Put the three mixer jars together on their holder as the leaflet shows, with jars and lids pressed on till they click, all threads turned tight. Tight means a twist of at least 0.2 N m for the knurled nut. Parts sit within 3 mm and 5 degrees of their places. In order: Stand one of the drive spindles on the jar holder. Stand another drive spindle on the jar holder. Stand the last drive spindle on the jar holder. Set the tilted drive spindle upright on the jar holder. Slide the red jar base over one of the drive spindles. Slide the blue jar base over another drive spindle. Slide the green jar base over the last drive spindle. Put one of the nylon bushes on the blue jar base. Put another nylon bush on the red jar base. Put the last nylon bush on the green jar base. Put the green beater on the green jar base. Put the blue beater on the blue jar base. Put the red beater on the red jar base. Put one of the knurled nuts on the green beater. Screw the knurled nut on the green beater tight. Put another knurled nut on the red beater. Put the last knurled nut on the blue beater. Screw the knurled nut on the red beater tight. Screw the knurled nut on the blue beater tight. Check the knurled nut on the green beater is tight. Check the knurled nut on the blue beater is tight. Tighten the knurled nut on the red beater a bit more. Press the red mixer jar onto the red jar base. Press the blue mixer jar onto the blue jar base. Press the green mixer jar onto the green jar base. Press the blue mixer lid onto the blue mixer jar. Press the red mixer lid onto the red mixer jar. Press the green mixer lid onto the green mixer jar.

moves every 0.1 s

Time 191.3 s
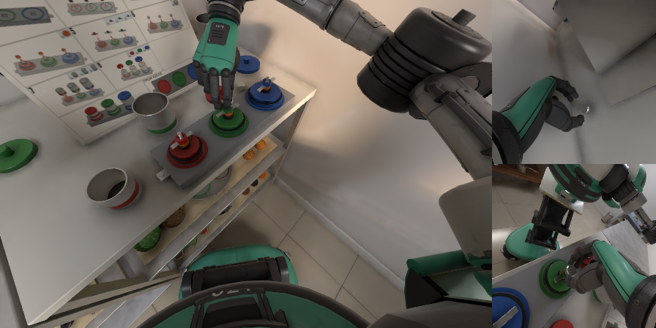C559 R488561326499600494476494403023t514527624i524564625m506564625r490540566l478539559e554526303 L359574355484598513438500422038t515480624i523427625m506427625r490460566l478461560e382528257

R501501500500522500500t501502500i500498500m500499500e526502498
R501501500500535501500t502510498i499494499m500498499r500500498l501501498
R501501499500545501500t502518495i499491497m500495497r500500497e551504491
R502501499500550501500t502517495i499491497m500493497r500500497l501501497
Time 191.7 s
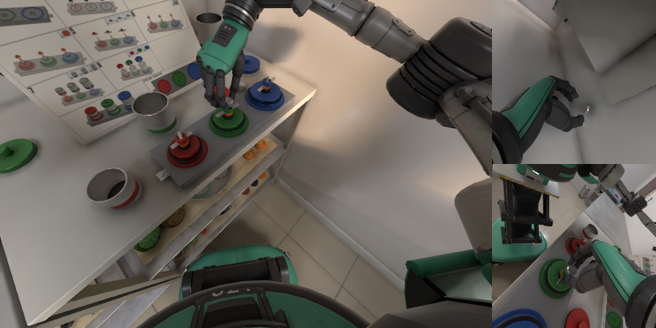C559 R488562326496600495435494424020t514529624i524563625m506563625r490540564l479540558e569527301 L359574355484598512438500422038t515480624i523427625m506427625r490460566l478461560e382528256

R502500498500552500500t502517495i498490497m500492497r500500497
R501500498500552501500r500500497l500500498e549494480
R501500499500552501500t504516496r500500497l500500498
R502500499500550501500t505517495r500500497l500500498
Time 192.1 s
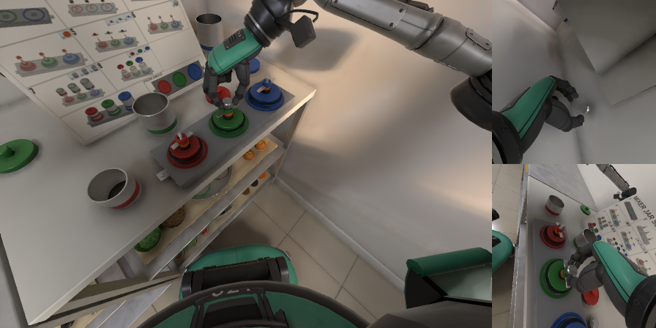C559 R489562326494600500401494489019t513529624i524563625m506563625r490540561l479540555e588525293 L359574355484598513438500422038t515480624i523427625m506427625r490460566l478461560e382528257

R501500498500547501500
R501501498500545501500r500501497l500501498
R501501498501545500500
R501501499501547500500e494495504
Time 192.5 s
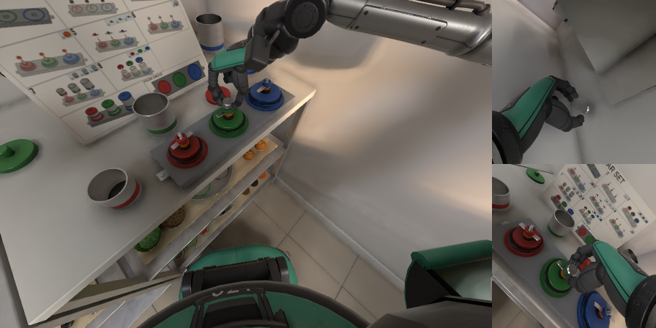C559 R489562326494600503411493546019t515530624i524564625m506563625r490540558l478541553e595520289 L359574355484598513438500422038t515480624i523427625m506427625r490460566l478461560e382528257

R500501499500550500500i499489497r500501499l500501498
R500501500500551500500
R500501500501551500500
R500501500501546500500t502517495r499502499e458486517
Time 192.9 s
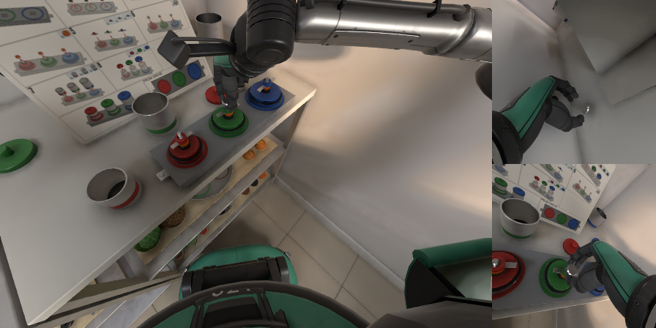C559 R489562326497600506471493596019t515530624i525563625m506563625r490542556l478542551e584518295 L359573355484598513438500422038t515480624i523427625m506427625r490460566l478461560e382528256

R500500500501536499500
R500500500500523499500
R500500500500511499500
R501500500
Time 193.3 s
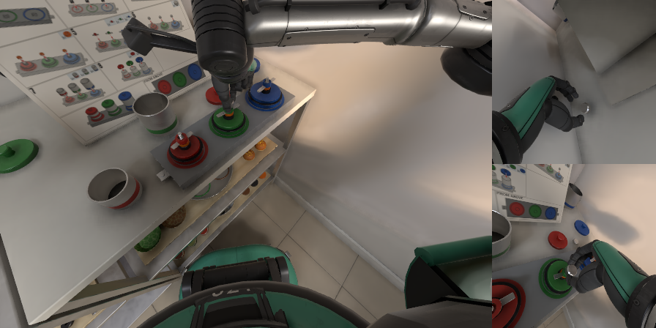C559 R489562326500600507508493599019t514529624i525563625m506563625r490543556l478542550e573515299 L359574355484598513438500422038t515480624i523427625m506427625r490460566l478461560e382528257

hold
hold
R500500500500498500500t502509497i498494498m500495498
R500500500500497500500t500501500i500499500m500499500
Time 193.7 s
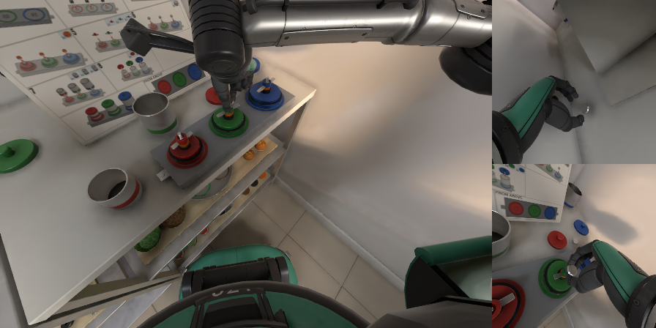C559 R489562326501600507507493599019t514529624i525563625m506563625r490543556l478542550e573515299 L359574355484598513438500422038t515480624i523427625m506427625r490460566l478461560e382528257

Rt500499500i500501500m500501500e501497499
R500500500500498500500t500499500i500502500m500502500
R500500500500492500500t500499500i500502500m500503500
R500501500500484500500t500498500i500503500m500503500
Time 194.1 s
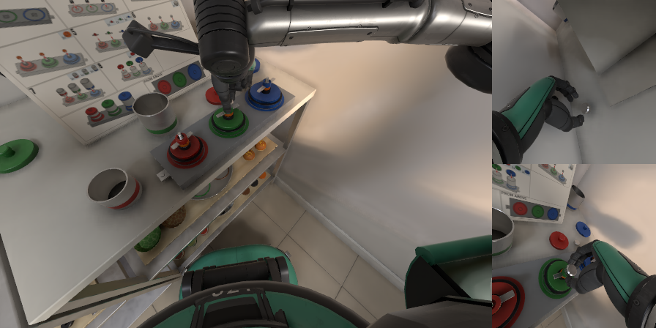C559 R489562326500600507501493600024t514527624i525565626m506565625r490543556l478542550e575514298 L359574355484598513438500422038t515480624i523427625m506427625r490460566l478461560e382528257

R501500500500471500500t500496500i500506500m500505500r500499502l500499501
R501500499500459500500i499505500r500498506l501498505e539506484
R501499499500451500500t501498500i499502500r500499504l500498504
R501499500500448501500r501497504l501499506
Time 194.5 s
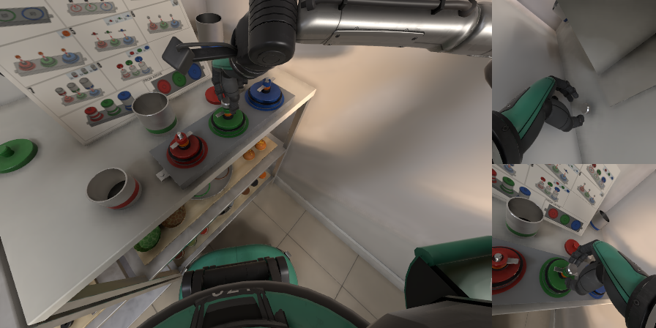C559 R489563326498600506449494586032t514523624i524571626m507570625r490541560l478540554e589517292 L359573355484598513438500422038t515480624i523427625m506427625r490460566l478461560e382528257

R500498501500449501500r501498504
R500499501500452501500l501499504
R499499501500454501500r500500502l500500502e501509500
R499499501499454501500r499500502l500500501
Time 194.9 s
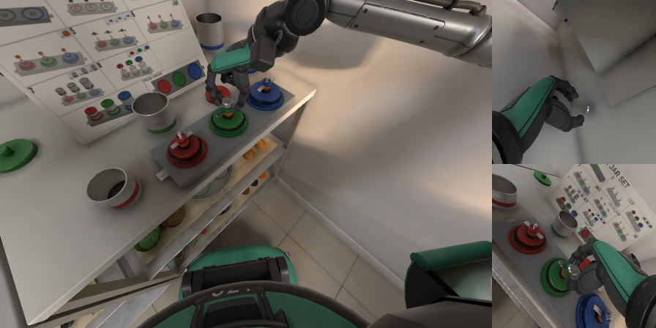C559 R489563326494600503405494532032t515523624i524570626m506570625r491539564l479539559e594522289 L359573355484598513438500422038t515480624i523427625m506427625r490460566l478461560e382528256

R499499501499452501500r499501501
R499499501500449501500r500501501
R499499501500447500500r500501501
R499500500500447500500e452504520
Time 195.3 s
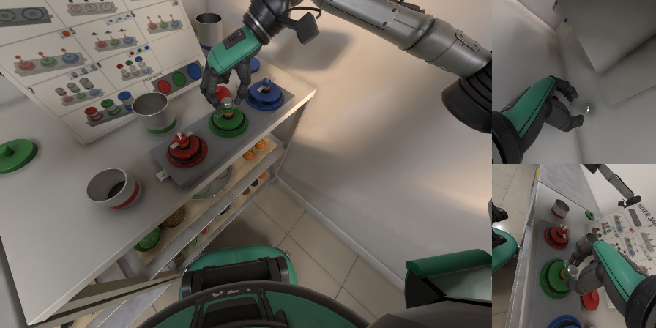C559 R489562326493600498405493470032t515523624i524570626m507570625r490540565l479539559e582528296 L359574355484598513438500422038t515480624i523427625m506427625r490460566l478461560e382528256

R499500500500447500500
R499499500500448500500
R499500500500454499500e447493509
R500500500501464499500
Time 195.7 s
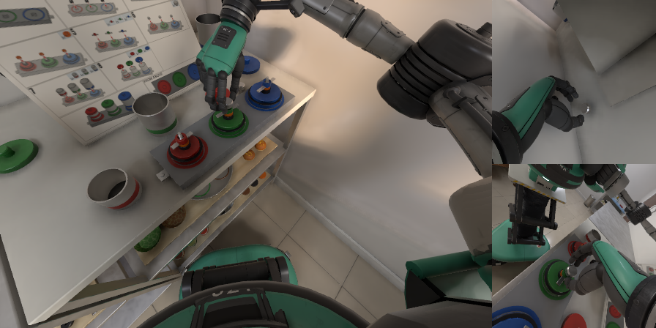C559 R488563326495600493451492413032t515523624i524570626m506570625r490540566l479539559e560527302 L359574355484598513438500422038t515480624i523427625m506427625r490460566l478461560e382528257

R501499500501476499500
R501499500501488499500
hold
R500500500
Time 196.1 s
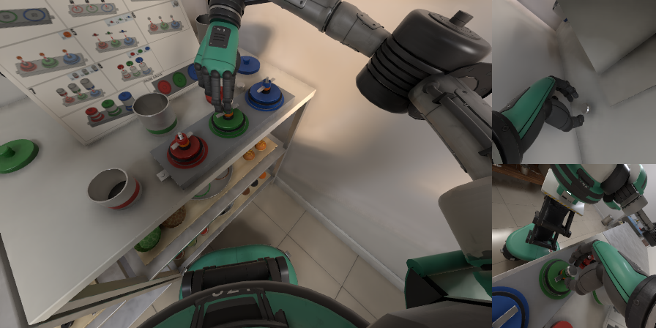C559 R488563326498600493479493403032t515523624i524570626m506570625r490540566l479539559e553526303 L359574355484598513438500422038t515480624i523427625m506427625r490460566l478461560e382528257

hold
Rt500504500i500494500m500495500
R500499500500502500500t500510500
R500498501t500506500i500494499m500495500
Rt500498500i500495500m500495500
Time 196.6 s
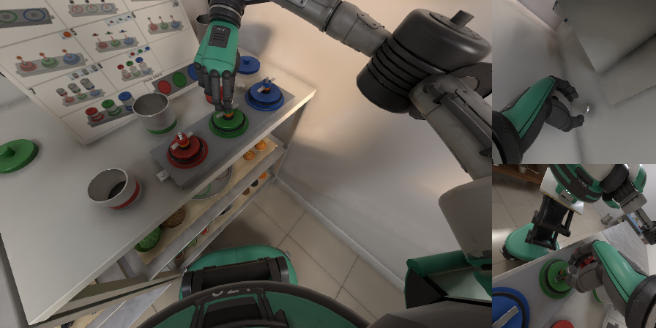C559 R488563327498600493477493403023t515528624i524565626m506566625r490540566l479539559e553526303 L359574355484598513438500422038t515480624i523427625m506427625r490460566l478461560e382528257

R500499499500505499500t501503499i499497499m500498499
R500500499500516499500t501511497i499495498m500497498r500500498l500500498
R500501500501528500500t502520494i499493497m499495497r500500497l501500497e532503498
R501501500501539501500t502519494i499492497m499493497r500500497
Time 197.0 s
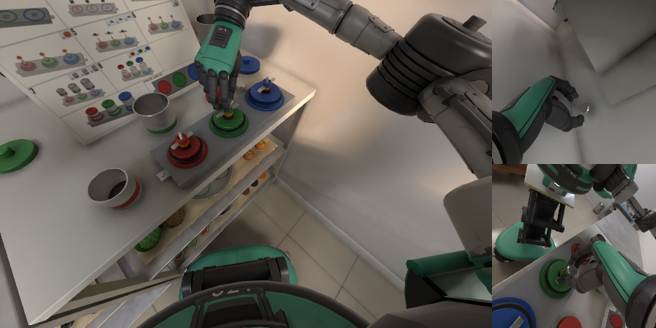C559 R488563327498600494456494410020t514529624i524564625m506564625r490540564l479539558e560527302 L359574355484598513438500422038t515480624i523427625m506427625r490460566l478461560e382528257

R502500499500547501500t503517495i498491498r500500497l501501497
R501500499500551500500r500500497e554501485
R501500499500552500500r500500497l500500498
R501500499501552501500r500500497l500500498
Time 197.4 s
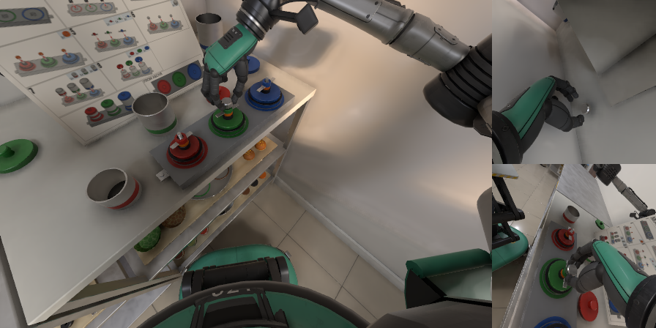C559 R488563327495600497408495461020t515529624i524564626m506564624r490540561l479540555e581527296 L359574355484598513438500422038t515480624i523427625m506427625r490460566l478461560e382528257

R501501499500550501500e539487480
R501500499500548501500i499490497r500501497l500501498
R501500499500546500500
R500501499500545500500
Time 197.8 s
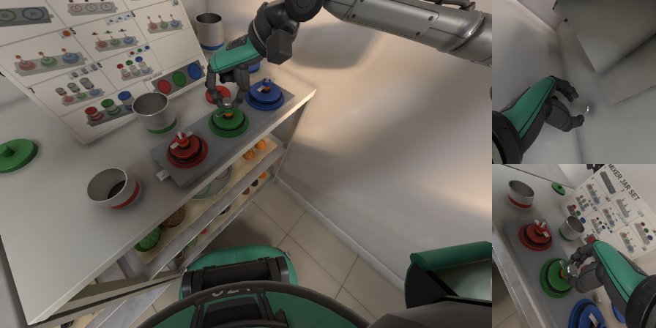C559 R489562326494600502405494530019t515530624i524564625m506564624r490541557l478541552e594521289 L359574355484598513438500422038t515480624i523427625m506427625r490460566l478461560e382528257

R501501499500546500500t502516495r500501499l500501499e499495500
R501501499500548500500
R500501500500551500500
R500501500501551500500r499501499
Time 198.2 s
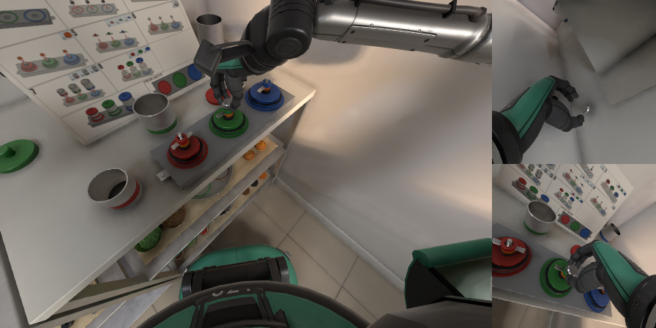C559 R489563326496600505445494583019t515530624i524564625m506564624r490542557l478542551e590519292 L359574356484598513438500422038t515480624i523427625m506427625r490460566l478461560e382528257

R500500500501550499500e458490520
R500500500500542499500e459486516
R500500500500532499500
R500500500500519499500
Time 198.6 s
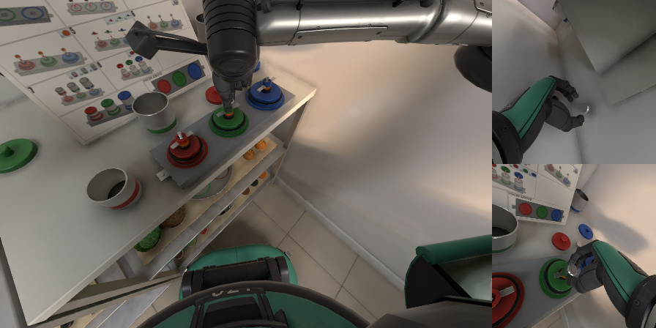C559 R489562326500600507502493600019t515530624i524564625m506564624r490542556l478542551e575514298 L359574355484598513438500422038t515480624i523427625m506427625r490460566l478461560e382528256

hold
hold
hold
hold
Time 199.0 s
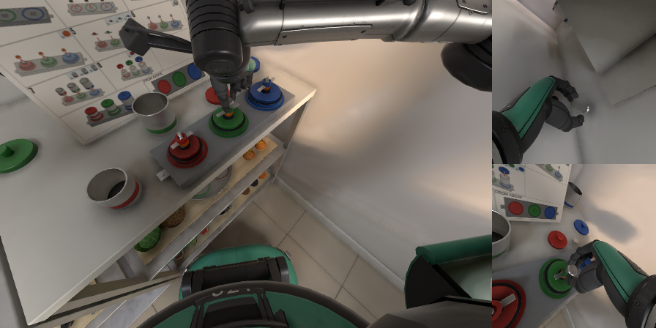C559 R489562326501600507508493599019t515530624i524564625m506564624r490542556l478542551e573514299 L359574355484598513438500422038t515480624i523427625m506427625r490460566l478461560e382528257

R500500500500499500500t501510498i499494499m500496499
R500500500500498500500t500502500i500499500m500499500
Rt500499500i500501500m500501500
R501501499500498500500t500499500i500502500m500502500
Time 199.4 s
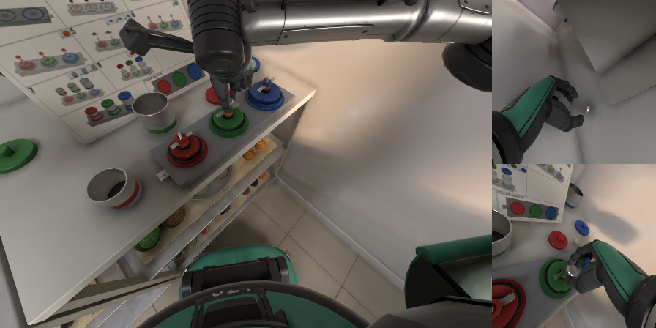C559 R489562326501600507506493600023t515528624i525565626m506565625r490542556l478542551e573514299 L359574355484598513438500422038t515480624i523427625m506427625r490460566l478461560e382528257

R500501499500492500500t500499500i500502500m500502500
R500500500500483500500t500498500i500502500m500503500e517499494
R501499500500470500500t500497500i500503500
R502499499500459500500
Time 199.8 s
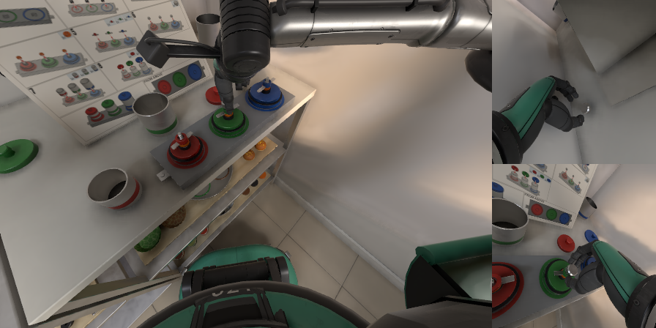C559 R489563326499600507474493596028t515525624i525568626m506568625r490542556l478542551e580515296 L359574355484598513438500422038t515480624i523427625m506427625r490460566l478461560e382528257

R502500499500451500500i500503500m500502500r500498502l500499501e541510481
R501500500499448500500t500499500i499502499r500498506l501498505
R500498501500451501500t500499500l500499503
R499498501500454502500i499500500l501499505
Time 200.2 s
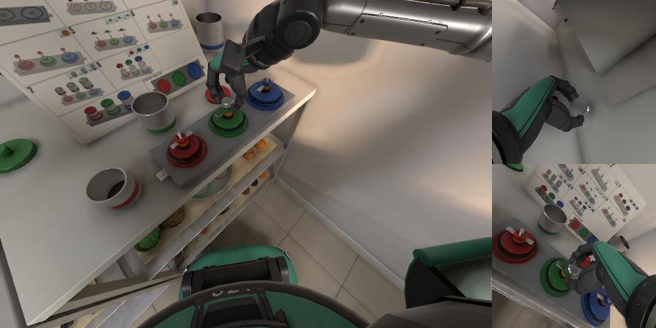C559 R489563326496600505417494556031t515524624i524571625m506570625r490540561l478540555e593518289 L359573355484598513438500422038t515480624i523427625m506427625r490460566l478461560e382528256

R500499501500455501500m501501500r500500502l501499504
R500499501499455501500r500500502
R499499501499454501500r500500502l500500502e483513511
R499499501500451501500r500500502l500500501
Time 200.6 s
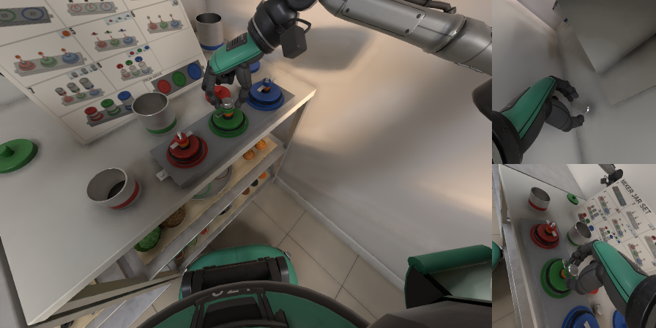C559 R489563326493600500400493493032t515524624i523570626m507570625r490540564l479539559e591524291 L359574355484598513438500422038t515480624i523427625m506427625r490460566l478461560e382528256

R499499501500448500500r500500502
R499500501500447500500
R499499501500447500500e447501519
R499500501500447500500
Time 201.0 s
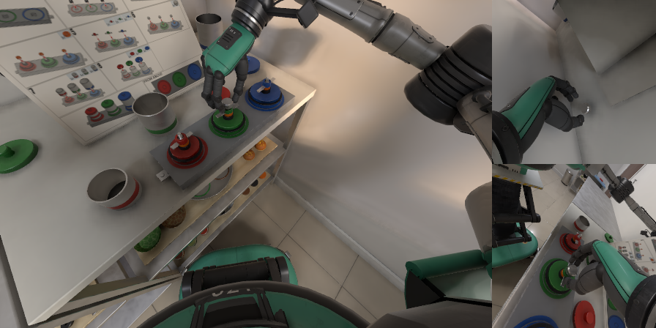C559 R489563326494600495426493433032t515524624i523570626m507570625r490540566l479539559e573528299 L359574355484598512438500422038t515480624i523427625m506427625r490460566l478461560e382528256

R499499501500451499500
R499500500500461499500e455493506
R500499500500473499500
R501499500501487499500
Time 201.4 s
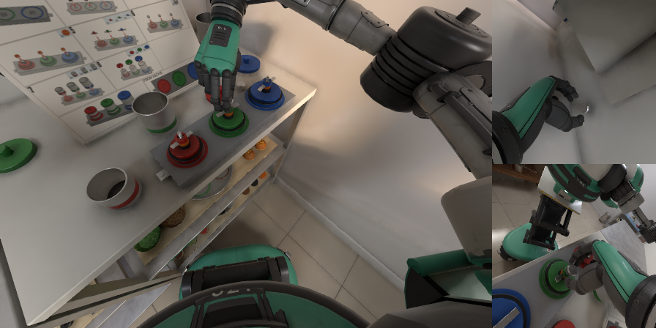C559 R488562326498600492477492403032t515524624i523570626m507570625r490540566l479539559e555526302 L359573355484598512438500422038t515480624i523427625m506427625r490460566l478461560e382528256

R500499500501496499500
hold
hold
R500500499500501500500t500503501i500495500m500497501
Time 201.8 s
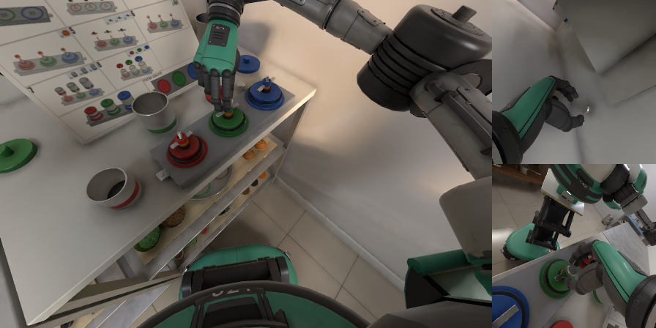C559 R488562326499600493478493403031t515524624i523570626m507570625r490540566l479539559e553525303 L359573355484598513438500422038t515480624i523427625m506427625r490460566l478461560e382528256

R500499499501502500500t500508501i500490500m500491501
Rt500504500i500496500m500497500
R500499500500501500500t501510497i500495498m499496498r500500499l500500499
Rt502521493i499491497m499493496r500500497l500500498
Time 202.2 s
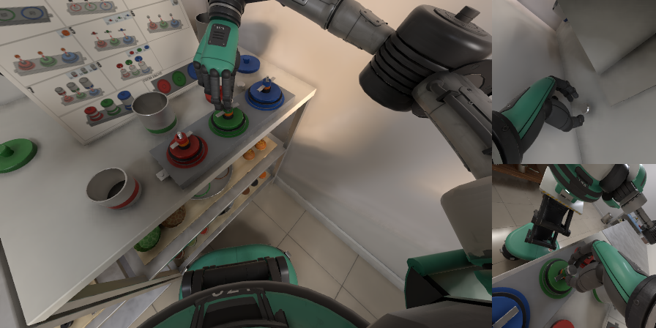C559 R488562326498600493476493403021t515529624i524565625m506565625r490540565l478539559e554525303 L359573355484598513438500422038t515480624i523427625m506427625r490460566l478461560e382528256

R500499499500502500500t503530488i498485494m499487494l501500497
R500499499500513500500i497484495m500487495r500500497
R500500499500526500500i497483494m500486494r500500497l501501498
R501500499500540500500l501501498e544503494
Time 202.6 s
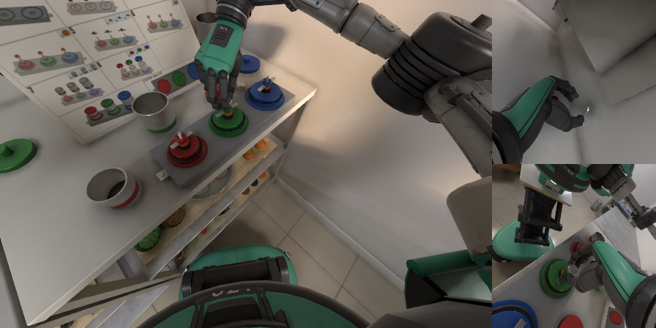C559 R488562326497600494452494412018t513531624i524563625m507565624r490540561l479540556e560527302 L359573355484598513438500422038t515480624i523427625m506427625r490460566l478461560e382528256

R501500499500550500500t506527489r500500497l500500498
R501500499500555500500r500501497l500500498
R501500499500557501500e556496480
R501500498500556501500t507528489r500501498l500501498
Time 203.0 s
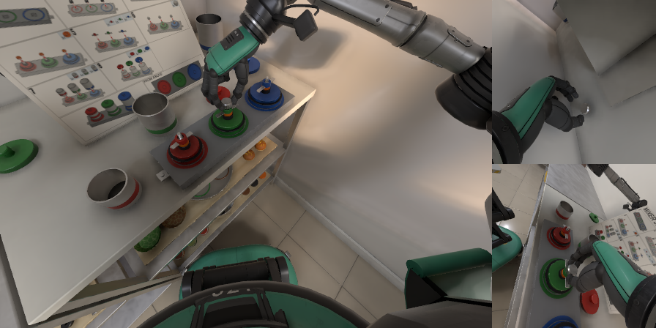C559 R488563327495600498407495464018t513531624i524563625m507564624r490541558l479540553e582527296 L359574355484598513438500422038t515480624i523427625m506427625r490460566l478461560e382528257

R501500498500553501500
R500500498500550501500
R500500498500547501500m499487495r500501499l500501499e514479489
R500500499500540501500
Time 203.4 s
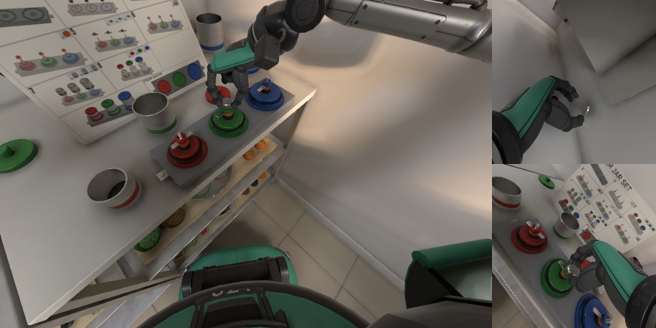C559 R489563326494600503410493542018t513531624i524563625m507564624r490542557l478541552e594520289 L359574355484598513438500422038t515480624i523427625m506427625r490460566l478461560e382528257

R500500499501531500500
R500500500501524500500r500501499
R500500500500520500500
R500500500500518500500
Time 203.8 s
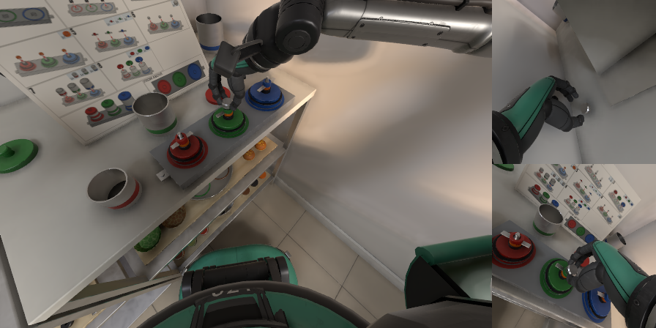C559 R489563326495600505429492570018t513531624i524563625m506564625r490543556l478542551e594517289 L359574355484598513438500422038t515480624i523427625m506427625r490460566l478461560e382528257

R500500500500517499500
R500500500500516499500
R500500500500516500500t508528488
R500500500500517500500e488493506
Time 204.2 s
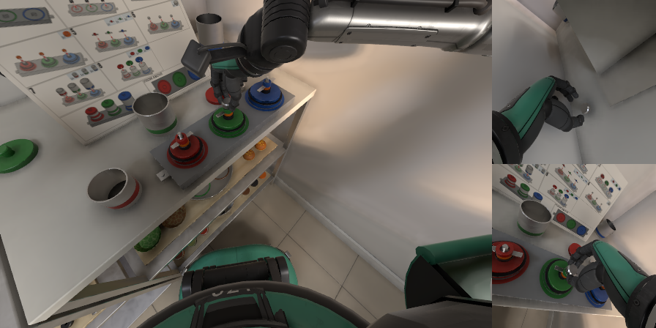C559 R489563326496600506447493585018t514531624i524563625m506564625r490543556l478542551e590516291 L359574355484598513438500422038t515480624i523427625m506427625r490460566l478461560e382528257

R500500500500517500500
R500500500500517500500
R500499500500517500500
R500500500500514500500
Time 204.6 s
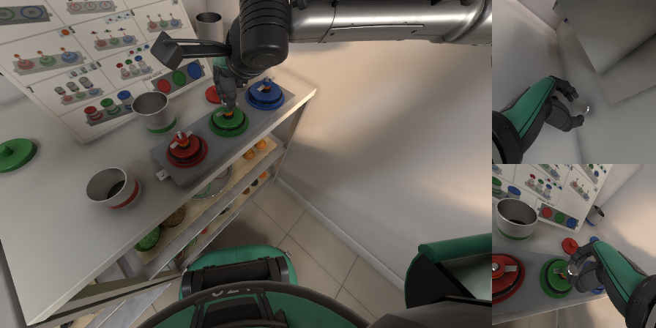C559 R489562326498600507470493595018t514531624i524563625m506564625r490543556l478542551e585513294 L359573355484598513438500422038t515480624i523427625m506427625r490460566l478461560e382528256

R500500500500510500500
R501500500500507499500
R500500500500506499500
R500500500500506500500
